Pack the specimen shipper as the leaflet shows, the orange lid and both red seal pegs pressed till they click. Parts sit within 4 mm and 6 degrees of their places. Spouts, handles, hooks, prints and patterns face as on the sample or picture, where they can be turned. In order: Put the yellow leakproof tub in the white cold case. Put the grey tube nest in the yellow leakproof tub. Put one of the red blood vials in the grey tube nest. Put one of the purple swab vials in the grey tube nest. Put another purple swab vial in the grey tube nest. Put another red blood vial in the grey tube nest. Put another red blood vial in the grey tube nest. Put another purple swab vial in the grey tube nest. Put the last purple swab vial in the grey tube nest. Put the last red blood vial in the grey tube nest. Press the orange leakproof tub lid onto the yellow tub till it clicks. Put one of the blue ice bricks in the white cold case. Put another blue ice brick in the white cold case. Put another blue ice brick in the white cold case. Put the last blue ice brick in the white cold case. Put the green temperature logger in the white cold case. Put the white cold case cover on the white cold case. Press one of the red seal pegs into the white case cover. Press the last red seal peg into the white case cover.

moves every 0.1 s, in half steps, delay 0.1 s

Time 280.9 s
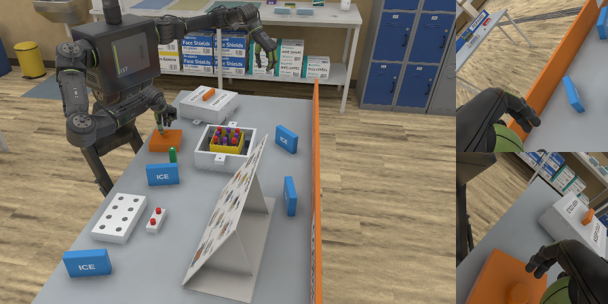C534 R434698581499600500520500598050t515514624i524579626m506580626r490540566l479539559e386649498 L541644615501600501423500564030t515476625i523431626m506431625r490460566l478461559e494616698

R498530499t500506500i500494500m500494500
R498526499t500512500i500488500m500487500
R498518501t500512500i500487500m500487500
R496510501t500511500i499487500m500488500
R496506501t500509500i499494500m500494500
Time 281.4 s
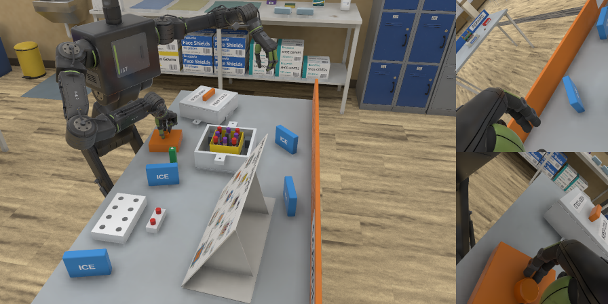C534 R434704581499600500519500598030t515524624i524569626m506569626r490540566l479539559e385652499 L541644615501600501423500564030t515476625i523431626m506431625r490460566l478461559e494616698

Rt500502499i499498499m500498499
Rt501510497i499496498m500495497r500501498l500500499
Rt502518494i499492497m500492496r500500497l501500497
Rt502520494i499491497m500491496r500500497
Rt502520494i499490497m500490496r500500497
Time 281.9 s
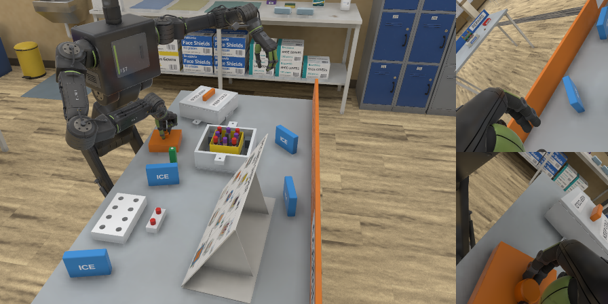C534 R434705581500600500519500598024t515526624i524565625m506565625r490540565l479539558e385653499 L541644615501600501423500564030t515476625i523431626m506431625r490460566l478461559e494616698

R498500499r500500497l500500498
Rr500500497l500500498
Rm499490497r500500497l500500498
Rr500500497l501501498
R498492499
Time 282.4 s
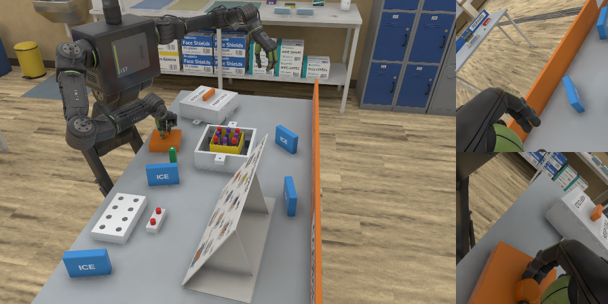C534 R434705581500600500519500598024t515526624i524565625m506565625r490540560l479539555e385653499 L541644615501600501423500564030t515476625i523431626m506431625r490460566l478461559e494616698

R499480498r500501498l500501498
R503462497e514476492
R511446495500502500500
R530432489500504500500r499501499l500501499
R551426481500504500500
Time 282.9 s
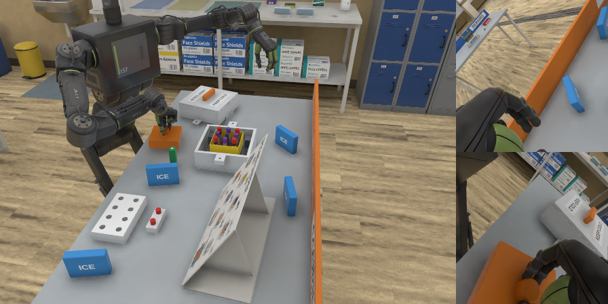C534 R436698580500600500520500598024t515526624i524565625m506565625r491541558l479541552e387649497 L541644615501600501423500564030t515476625i523431626m506431625r490460566l478461559e494616698

R567428474500504500500
R577436471500506500500r500501499
R585442469500506500500
R588448467499506498500
R588452465499506498500
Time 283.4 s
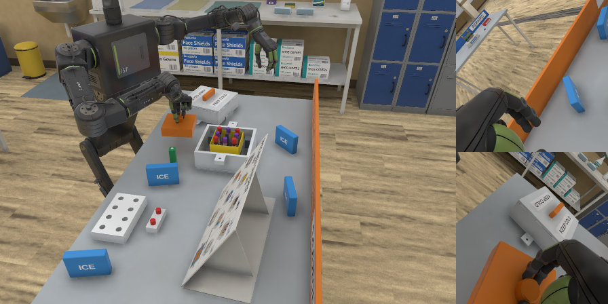C534 R454681573499600500524500597024t515526624i524565625m506565625r490542556l478542551e397639498 L541644615501600501423500564030t515476625i523431626m506431625r490460566l478461559e494616698

R590454465499508498500
R592456464499508498500e552466526
R592460464498508499500e553466532
R594466464498506499500e556470540
R592476466499506498500e557472545
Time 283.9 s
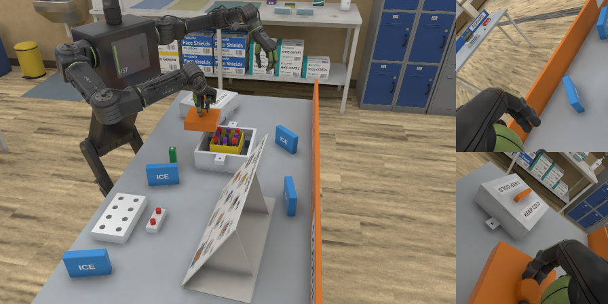C534 R480670564500600499531501595024t515526624i524565625m506565625r490542556l478542551e410631505 L541644615501600501423500564030t515476625i523431626m506431625r490460566l478461559e494616698

R585502469499508498500
R572528470
R542550481
R512554492499502498500
R497544497
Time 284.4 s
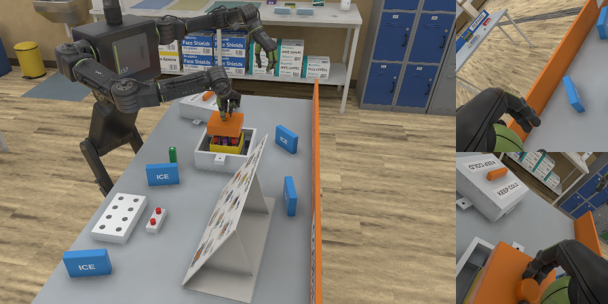C534 R500673556499600499535501594024t515526624i524565625m506565625r490542556l478542551e422629516 L541644615501600501423500564030t515476625i523431626m506431625r490460566l478461559e494616698

R495528497
hold
R496502501
hold
hold
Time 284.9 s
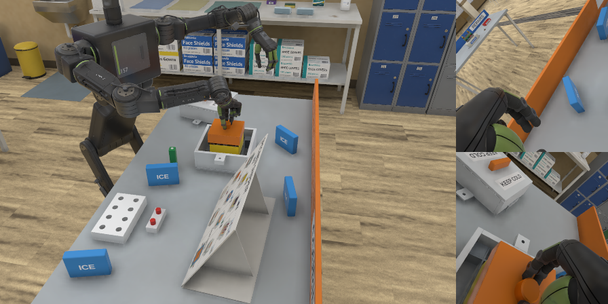C534 R500680556500600499535501593024t515526624i524565625m506565625r490542556l478542551e422633517 L541644615501600501423500564030t515476625i523431626m506431625r490460566l478461559e494616698

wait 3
R496496501
hold
R496496499
hold
hold
R496500501
R496502499499500498500
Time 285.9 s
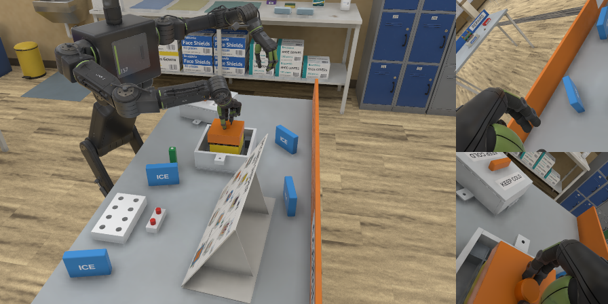C534 R500680556500600499536501593024t515526624i524565625m506565625r490542556l478542551e421633516 L541644615501600501423500564030t515476625i523431626m506431625r490460566l478461559e494616698

R496504499
R496506499499500498500
R496506501
R498506501
R498506501
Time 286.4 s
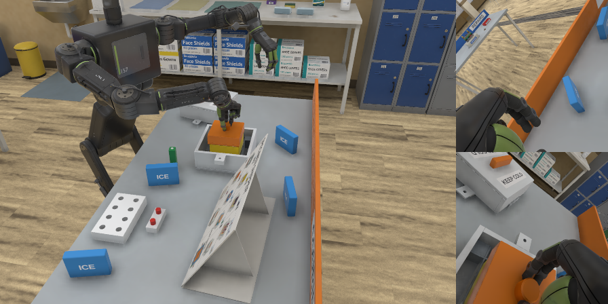C534 R500682556501600498536501593024t515526624i524565625m506565625r490542556l478542551e421634516 L541644615501600501423500564030t515476625i523431626m506431625r490460566l478461559e494616698

R496506499
R496504499
R496502499
hold
hold
